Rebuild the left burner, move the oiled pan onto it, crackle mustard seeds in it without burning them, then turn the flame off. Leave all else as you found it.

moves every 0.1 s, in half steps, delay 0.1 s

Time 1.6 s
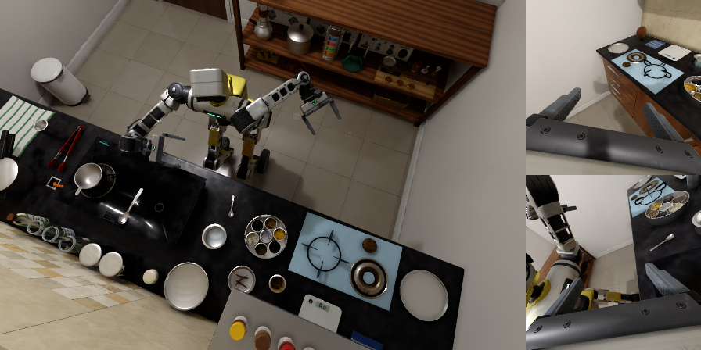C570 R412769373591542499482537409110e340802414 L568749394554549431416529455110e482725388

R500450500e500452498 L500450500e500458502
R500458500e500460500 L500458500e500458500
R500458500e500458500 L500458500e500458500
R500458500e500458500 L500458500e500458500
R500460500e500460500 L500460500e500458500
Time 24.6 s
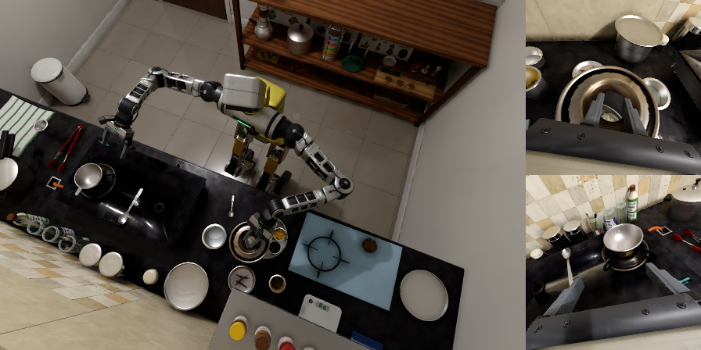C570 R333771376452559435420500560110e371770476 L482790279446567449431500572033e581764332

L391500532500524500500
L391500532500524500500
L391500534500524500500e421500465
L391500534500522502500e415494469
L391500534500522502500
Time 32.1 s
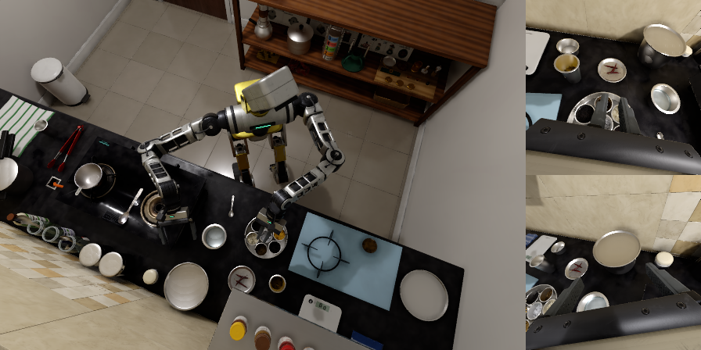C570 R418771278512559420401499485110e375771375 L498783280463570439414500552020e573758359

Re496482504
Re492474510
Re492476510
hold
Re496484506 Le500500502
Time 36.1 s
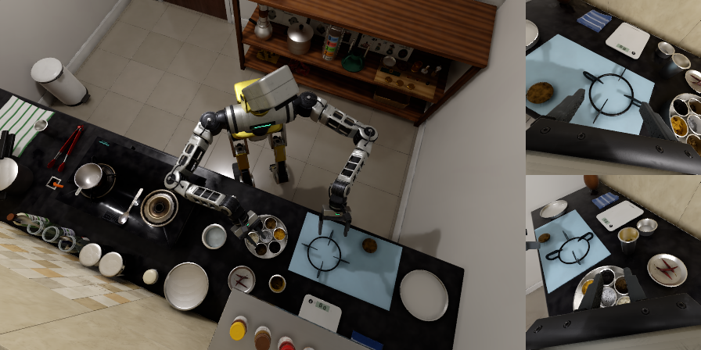C570 R498784279553564444429498430036e408773340 L574791287496568427400500506097e613763389

R614520504502472502500 L613512512500480500500
R614518504502474502500 L613512512498480500500
R614518504502474502500 L613512512498480500500
R612522502502474500500 L608514510500480500500
R604534498502478500500 L600528502500482500500e507502514
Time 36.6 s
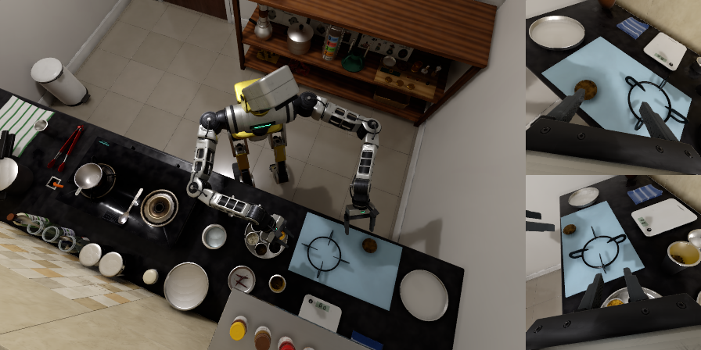C570 R532790280565566463451499413036e432774333 L607794290510568427401500486097e618766399

R592550496502482500500 L584546493500484500500
R566558491500490500500 L553556482
R538558491 L521556479
R512538492 L503534486
R502514498500500500500 L500512494
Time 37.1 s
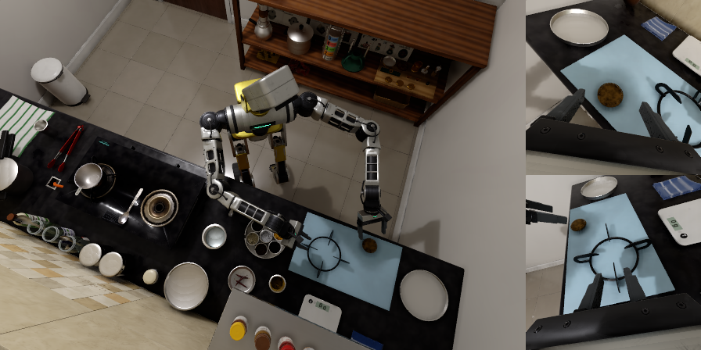C570 R550802278568567471460500408036e453777333 L622805287516568429403500477097e618769399

L500500500
hold
R504502498 L500502498
R522514489 L505516482498498498500
R543526482500498500500 L511534466
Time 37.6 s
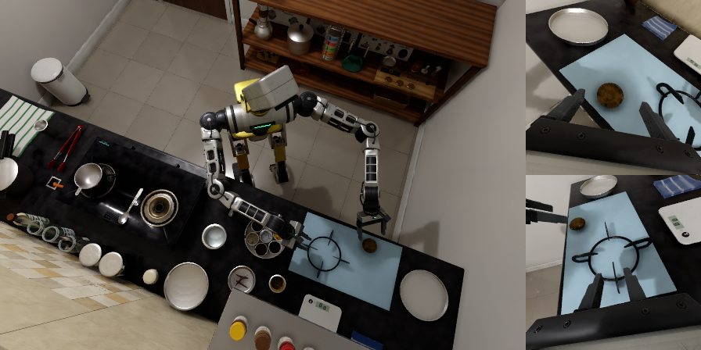C570 R550804278568567471460500408036e453778333 L622807287517568429403500477097e618769398

R549536482 L512544459
R539538484500498500500 L513542461
R524540489 L507538472
R514540493 L503534482
R506534498 L502528492
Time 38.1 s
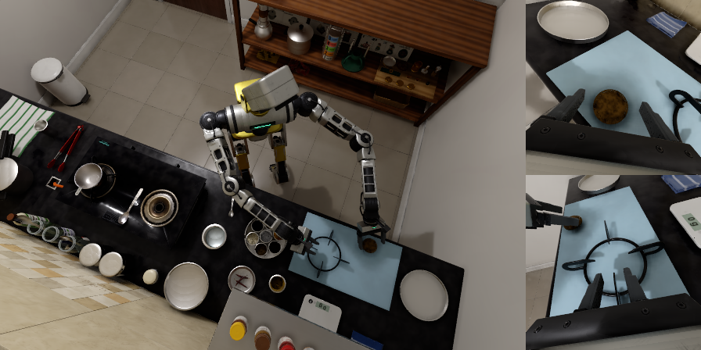C570 R561814274569567472462500407036e469778338 L625818277518567428403500476097e612774389

R504526500 L502522498
R500516500
L502504500
L500500500
hold
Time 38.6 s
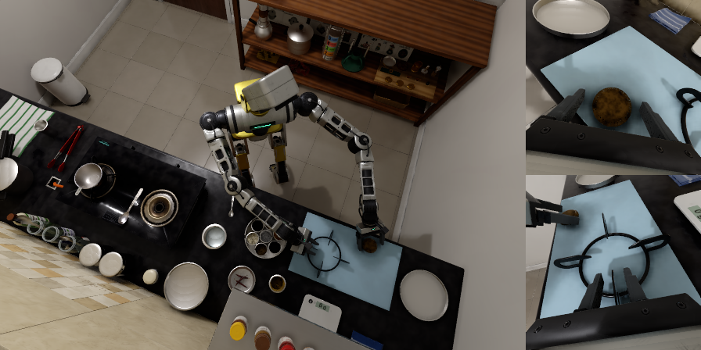C570 R561818274569567472462500408036e471780339 L626822276518567428403500476097e610776387

R500500500500500500464 L500500500500500500460
L500500500500500500460
L500500500500500500460
L500500500500500500460
L500500500500500500490
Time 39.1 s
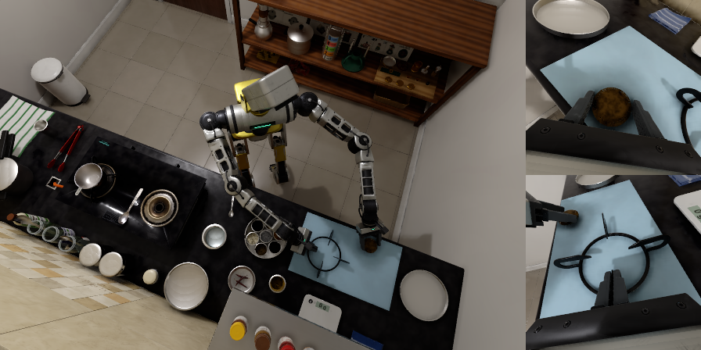C570 R561818274569567472462500408004e471780339 L626822276518567428403500476067e610776387

L500500500500500500490
L500500500500500500490
hold
hold
hold
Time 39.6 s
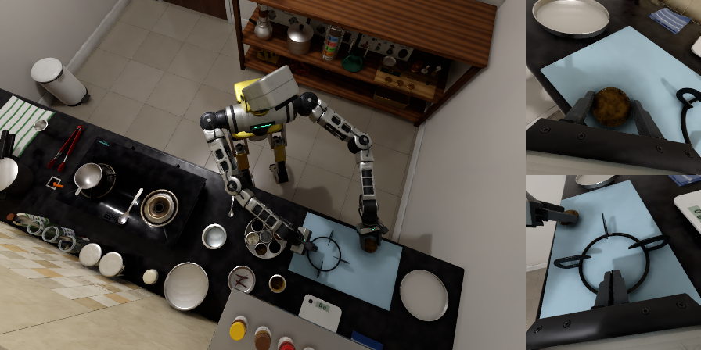C570 R561818274569567472462500408004e471780339 L626822276518567428403500476067e610776387

hold
R500476500 L500482500
R500450500 L500460500
R500414500 L500428500
R494396500 L496408500
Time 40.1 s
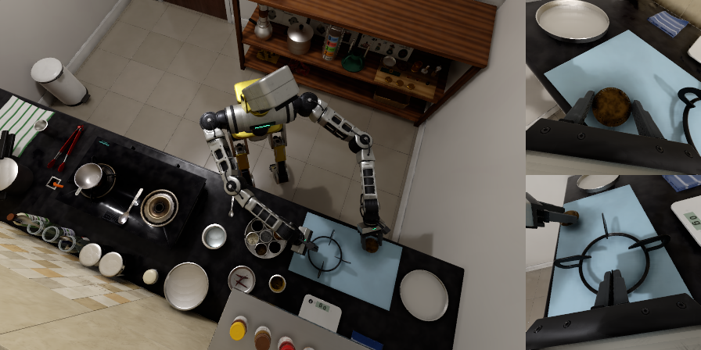C570 R561812274568568472462500408004e471778338 L626817276518567428403500476067e611774388

R474392503498504498500 L482404501500504500500
R450404508500508498500 L462412503500508500500
R424424511500510498500 L436432506500512500500e506470504
R408440514500512498500 L414454507500516500500e506474506
R400448514500512498500 L402470508500518500500
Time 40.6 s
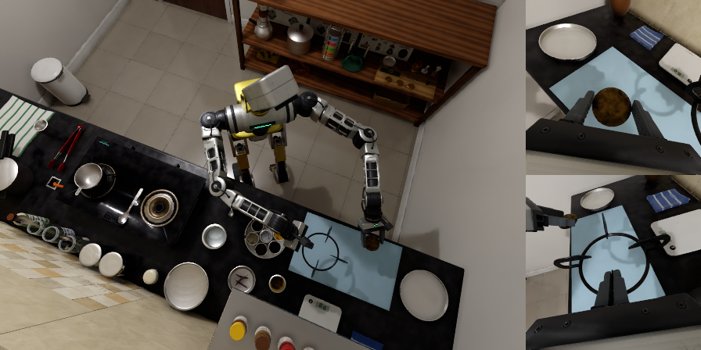C570 R549788276567567468456500410004e457768333 L616795277513567427402500483067e613766389

R401450516500512498500 L398476510500518500500
R401448516500512498500 L398474510500518502500
R399450516500514498500 L398474510500520502500
R396454514500514498500 L398478508500520500500
R394460514500514500500 L398482510500520500500
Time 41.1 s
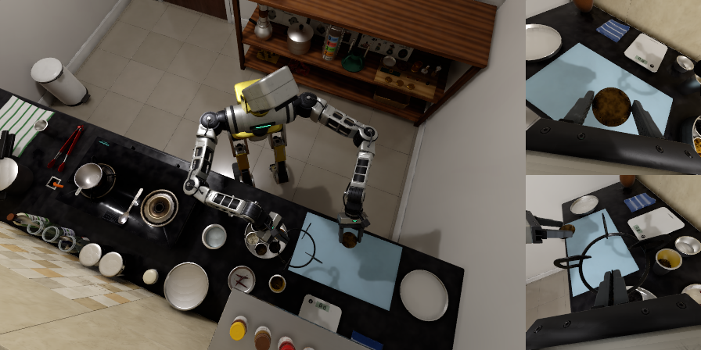C570 R522775280562567460446500416004e431766332 L589789280500567426400500500067e612763388

R391468516500514500500 L398486510500520500500
R389474516500514500500 L398488510500520500500
R389482516500514498500 L398492510500518500500
R389490516500514498500 L398496510500520500500
R387498516500516500500 L396498512500520500500
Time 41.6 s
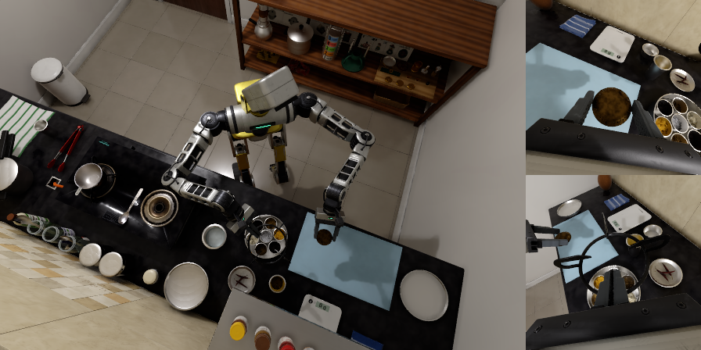C570 R494768284557567452435500424004e408765339 L562786282488568427402500517067e608762383

R385500516500516500500 L396500512500520502500e473494471
R387502516500514498500 L396500512500520502500
R387502516500514498500 L396500512500520500500
R387504516500516500500 L396502512500520500500
R387498516498516500500 L398500512500520500500
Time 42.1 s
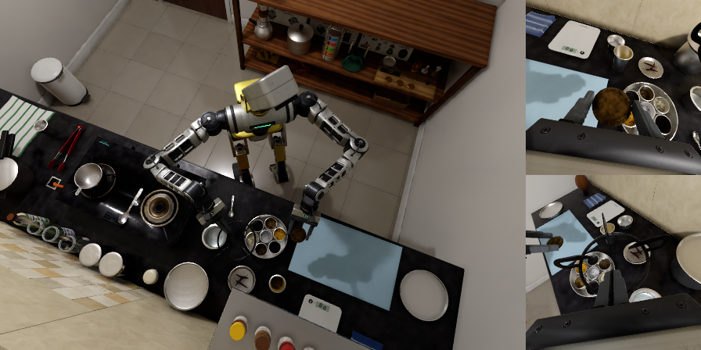C570 R463768289550567445425501434004e387765356 L534786285474568431406500535067e600761374

R387500518498514500500 L398500512500520500500
R387500518500514500500 L398500512500518500500
R389500516500516500500 L398500512500518502500
R391500516500516500500 L402500512498518502500e449496472
R407500516498512500500 L414500511498518500500e455494478
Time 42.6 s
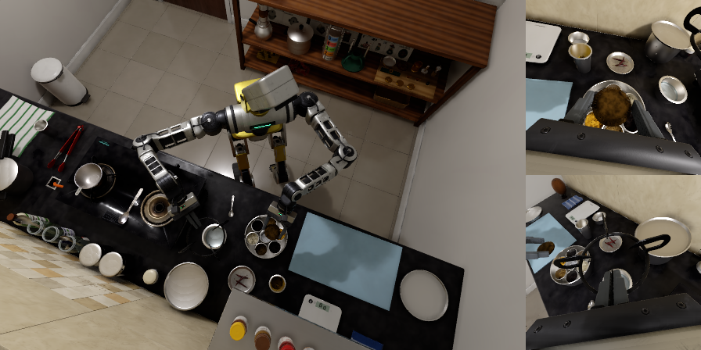C570 R433769293541567438417500445004e373762378 L507786288462568437414499551067e587761365

R426500513498510500500 L434500509500514500500
R460500506 L464500505
R486500501
R500498500
hold
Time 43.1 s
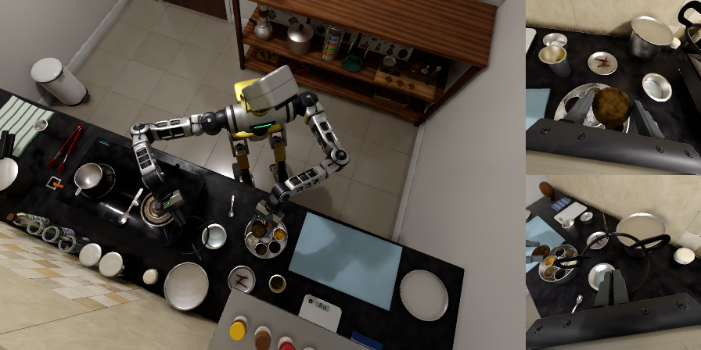C570 R421769295538567436414500449004e370759390 L495787290457568440418500557067e579761361

hold
hold
B497500499
B488500495
B475500490
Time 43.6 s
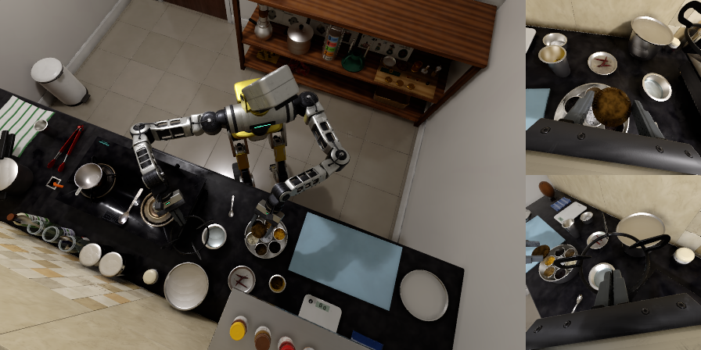C570 R420769296537567436414500450004e370759391 L495787290457568440418499558067e579761362

B462500486
R498496504498500498500 B451501482
B443501479
R498496504 L498498502 B438502476
R498496504 B435502475
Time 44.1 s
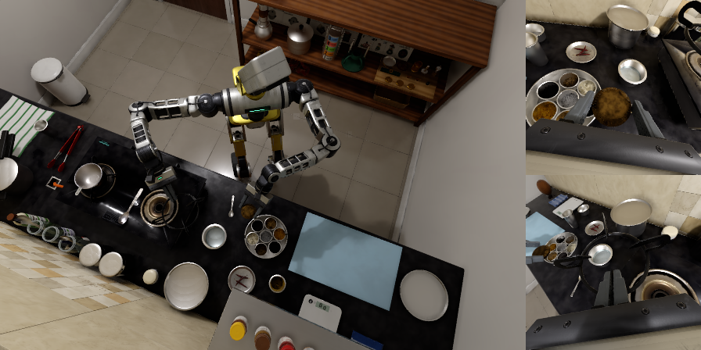C570 R407769324534567434411500455004e363759418 L482787314454568443422499563067e571761377

B436502475
B439501477
B445501479
B454501483
R502498498 L502498500 B465500487
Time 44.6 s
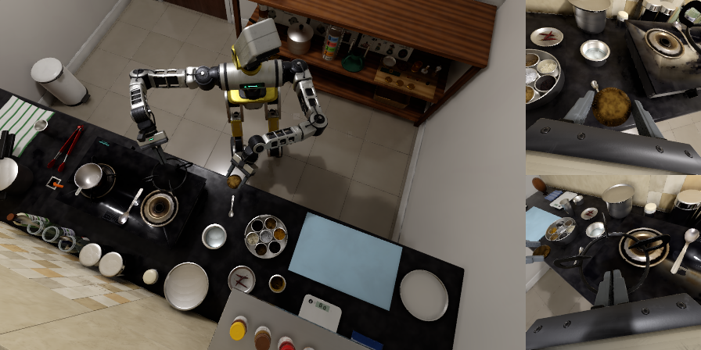C570 R392769364528567431407500463004e357758463 L466787347449568447428500569067e560761403

B477500491
R502500496 B490500495
B505500492
B520500480
R498502498 B533499464
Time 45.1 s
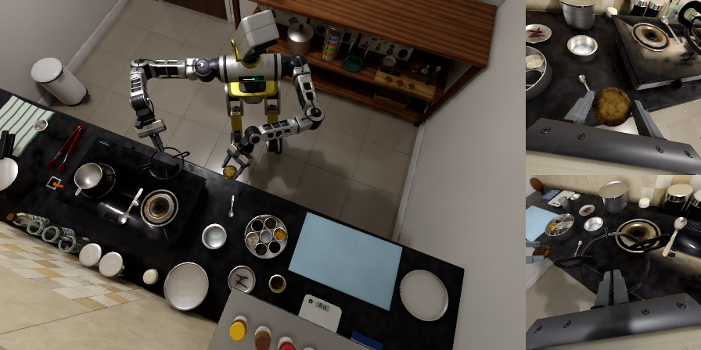C570 R388769374525567430406500466004e356759477 L461786355447567449430500572067e556760411

L498502498 B544498450
R496500500 B553497440
L496502500 B560496433
B563496430
B562496430
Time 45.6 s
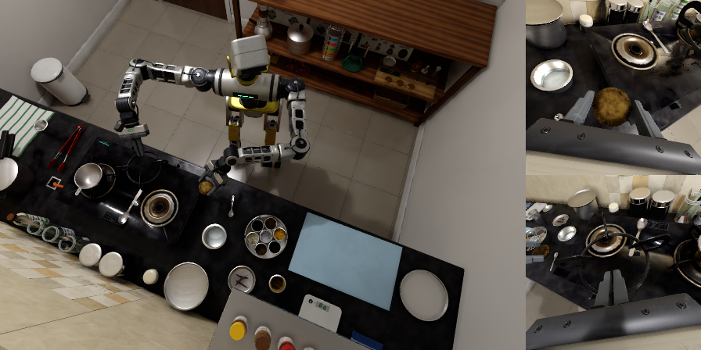C570 R364769370510567426401500486004e354758477 L431787336438568461446499584067e538761375

R500498502 B557496435
B549497444
L502496502 B538498456
B526499471
R504496502 L504496502 B512500486
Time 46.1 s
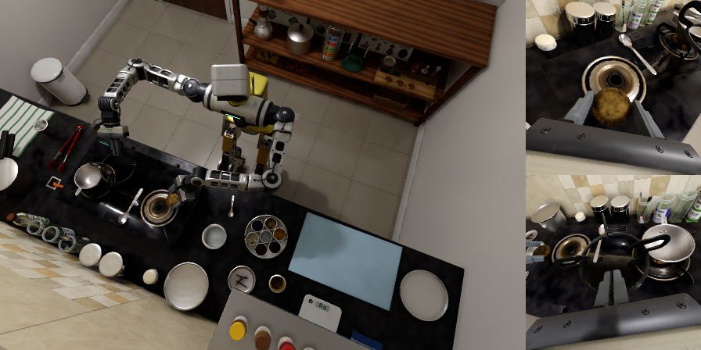C570 R340769371496567426400500506004e352758479 L399787324431568474464499593067e508761338

R504496498 L504496500
hold
hold
hold
R500498502
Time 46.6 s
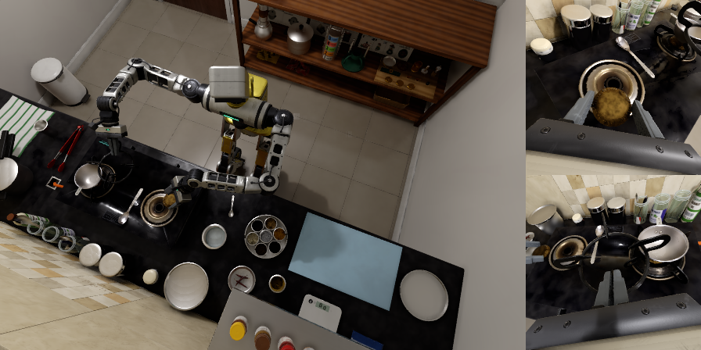C570 R338769371494567426400500508004e351759478 L396787324431568475466500594067e505761334

hold
hold
hold
L484504495
L466510489
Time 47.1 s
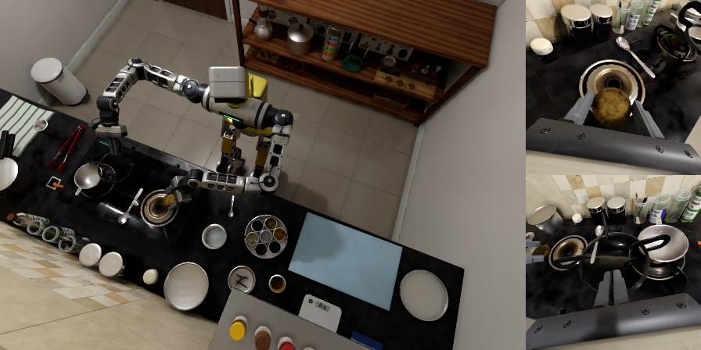C570 R338769371494567426400500508004e351759479 L396787323431568475466500594067e505761334

L447518484
L439520480
L441522482
L453524486498500500500
L474526491
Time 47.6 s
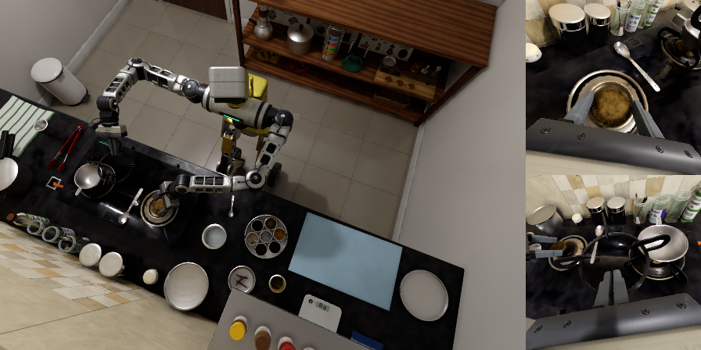C570 R338769371494567426400500508004e351759478 L381792319431568476466499594067e492763338

L492528496
L500522498
L500516500
hold
hold
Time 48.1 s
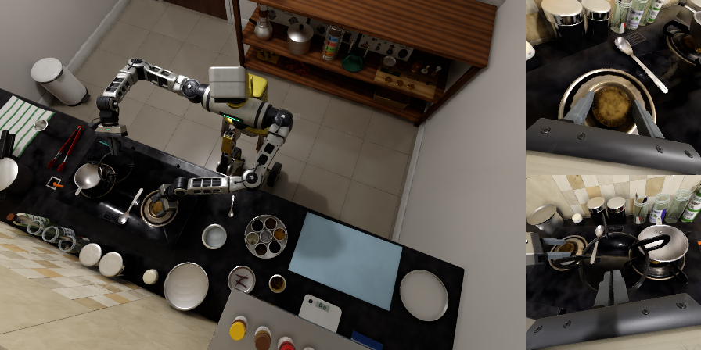C570 R338769371494567426400500508004e351759478 L379798318431568475466500594067e489766340

hold
L502502500500500500510
L502502500500500500509
L502496500
L502474500
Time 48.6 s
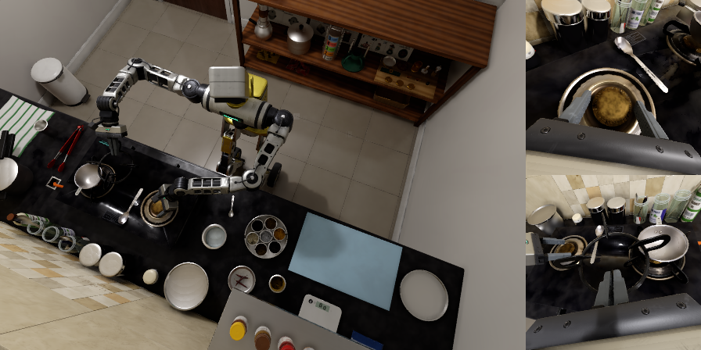C570 R338769371494567426400500508004e351759478 L379798318431568475466500594076e489766340

L508450502
L530430507500498500500
L554422510500494500460
L576444497500482500460
R504498498 L589474483502470500482
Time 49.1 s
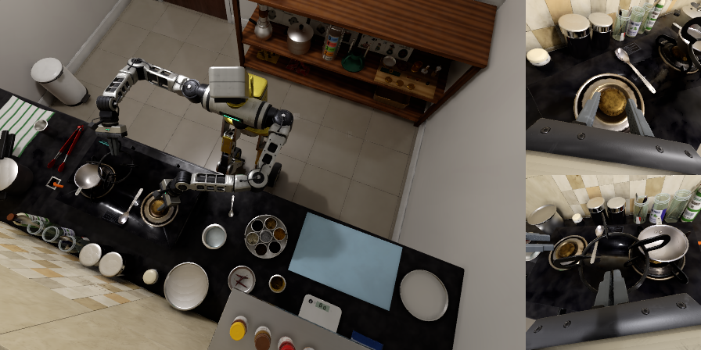C570 R338769371494567426400500508004e351759478 L385785319431567474465500593046e494759338

R517502485 L591496473502462500500
R537506471 L591504471502462498500
R554512456 L589510471502462498500
R566514445 L589510473502460498500
R572514441 L589508473502460498500e548490496
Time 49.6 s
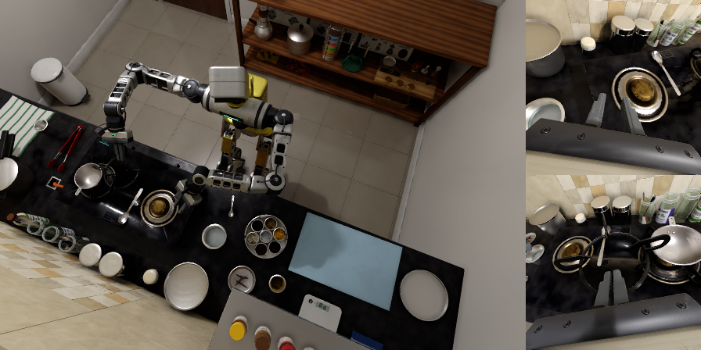C570 R345771366494567426400500509004e349760474 L409782313442568455438499578028e511756333

R574514441498496500500 L591506473502462500500
R574518441498492500500 L591508473502462500500
R574520441498488500500 L591508473502462498500
R574522443500482500500e495514432 L589508473502462498500
R572522445500476500500 L589506475502460498500
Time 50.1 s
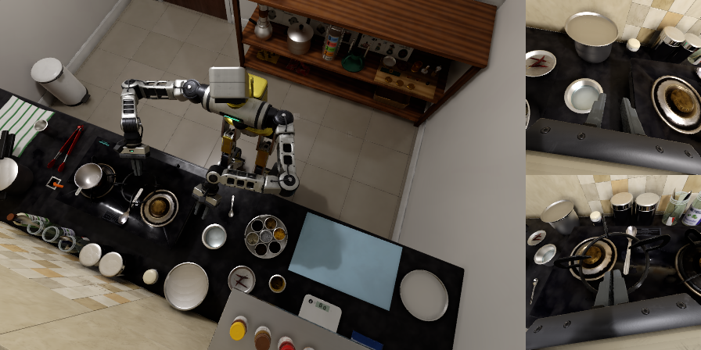C570 R366776348499567426400500502004e345766454 L435784305464569437413499549028e525756333

R562520454498478500500 L591508477500460498500
R549518464498484500500 L591508477500462498500
R527508481498492500500 L591508477502462498500
L589506477502462500500
L589506477502462500500e536498509
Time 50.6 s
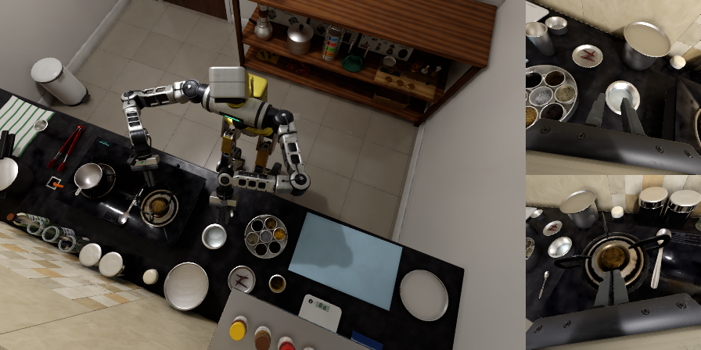C570 R378781339509567426401500488004e346770441 L459786299489570430401499515028e536756334

L591506477502462498500e540494510
L591506479500462498500
L587506481500462498500
L575506483502468498500
L559504486502476500500
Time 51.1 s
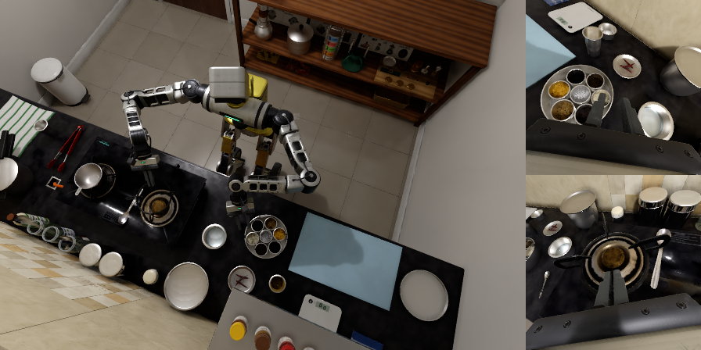C570 R378781339509567426401500488004e346770441 L483788293513571430402500481028e546756336

L532502493500486500500
L512500498
hold
hold
R505512484
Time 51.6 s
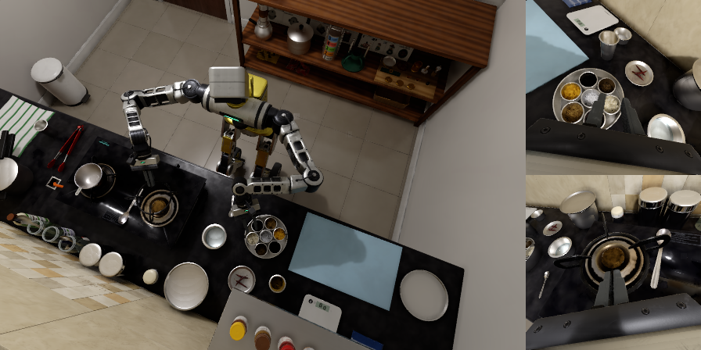C570 R378781339509567426401500488004e346770441 L489788291519571432404500472028e549757337

R509526468
R510538458500500500500
R509540462
R505540476
R502534492
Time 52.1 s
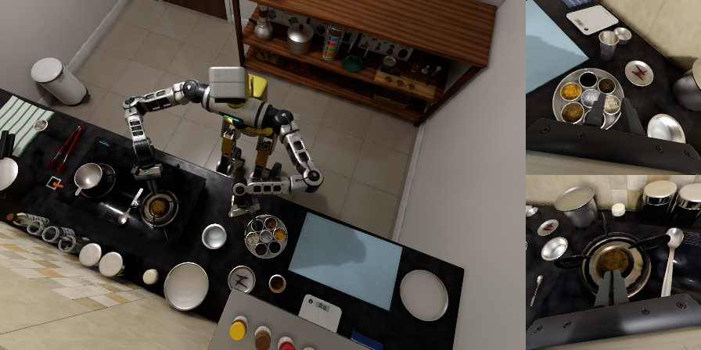C570 R380789331509567426401500488004e347773434 L489788291519571432404500472028e549757337

R500526500
R500518502
R502510502
hold
R500502500
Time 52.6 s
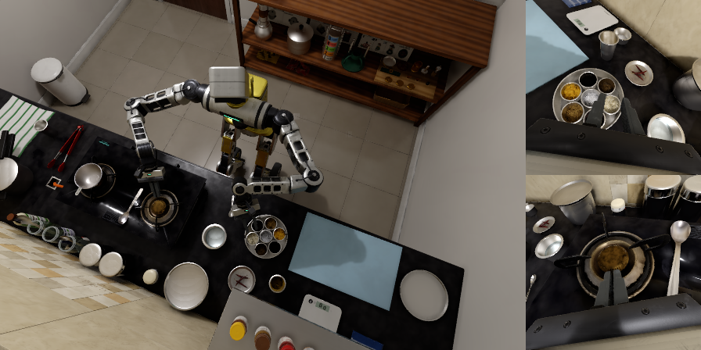C570 R380794330509567426401500488004e348776435 L489788291519571432404500472028e549757337

hold
hold
R500502500502500500522
hold
hold
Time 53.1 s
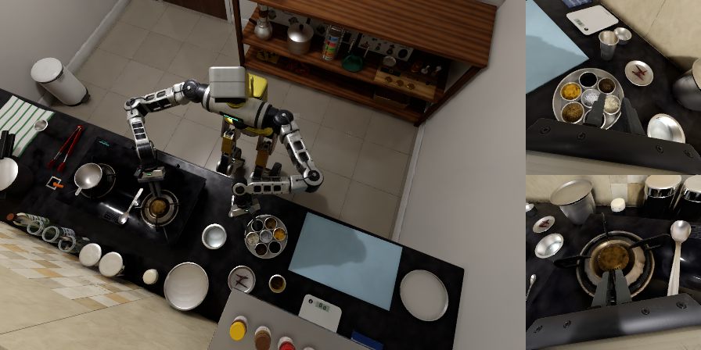C570 R380794330509567426401500488009e348776435 L489788292519571432404500472028e549757337

R500500500
R500484500
R500458500
R498430504
R494408510
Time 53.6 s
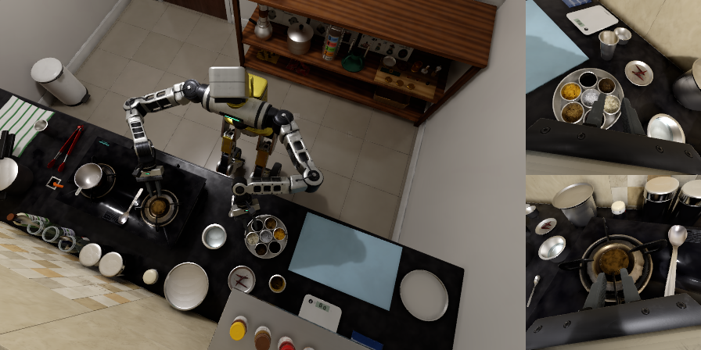C570 R380789330509567426401500488026e347775434 L489788291519571432404500472028e549757337

R473414517500504500516
R437438520500512500500
R407468524502518498500e491476536
R393488524502520498500
R387498524502520500500
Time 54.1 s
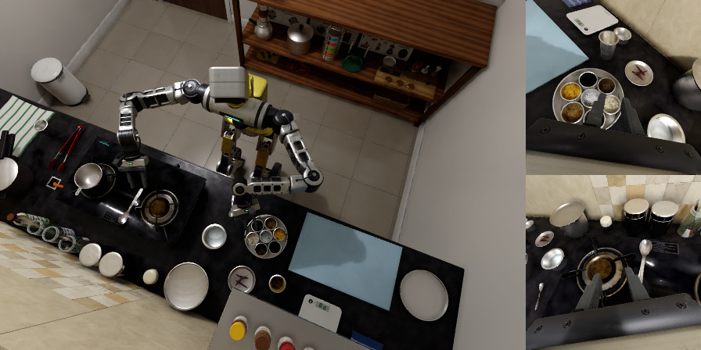C570 R365773335502568427400501497042e346767437 L489788292519571432404500472028e549757337

R387502522502522500500
R387502522502522500500
R387500522502522500500
R387500524502522500500
R387500524502522502500
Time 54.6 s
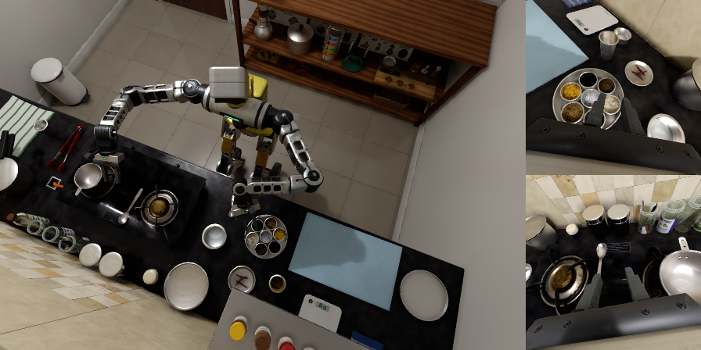C570 R335773342489569429401501517042e345766445 L489788291519571432404500472028e549757337

R387500524502522502500
R387500524502522500500
R397500522502520500500
R417500517502518500500
R446500512502512500500
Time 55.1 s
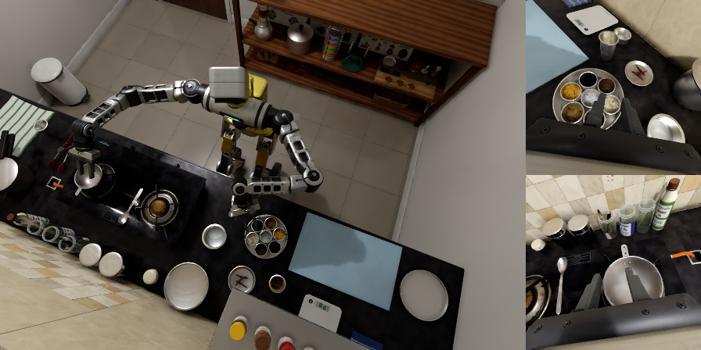C570 R309773347477570433406501533042e345765445 L489788292519571432404500472028e549757337

R476500507
R494500500500502502500
hold
hold
R491512474500498500500
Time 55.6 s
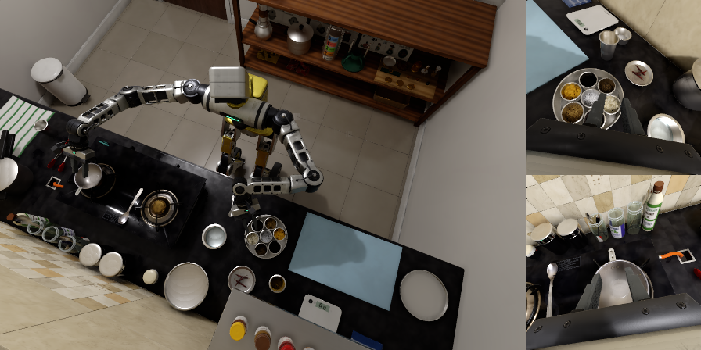C570 R301773349473571435408500539042e345765443 L489788291519571432404500472028e549757337

R480522447
R475526433498496500500
R476526437
R478530449498498502500
R484534461
